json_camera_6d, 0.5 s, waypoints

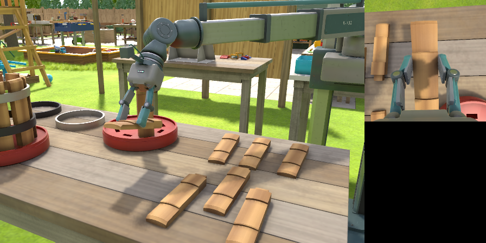R -116 -6 754, -26 92 -31, -90 -11 43, 43. Base. Camera 372, 0 -95 -32
{"arm": {"position": [-0.116, -0.006, 0.754], "rotation": [-0.356, -0.386, -0.851, -0.898, -0.111, 0.426], "gripper": 0.043}, "base": [0.000, 0.000, 0.000]}

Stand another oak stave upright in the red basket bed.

{"arm": {"position": [-0.039, -0.154, 0.867], "rotation": [-0.141, -0.827, -0.544, -0.924, -0.087, 0.372], "gripper": 0.033}, "base": [0.000, 0.000, 0.000]}
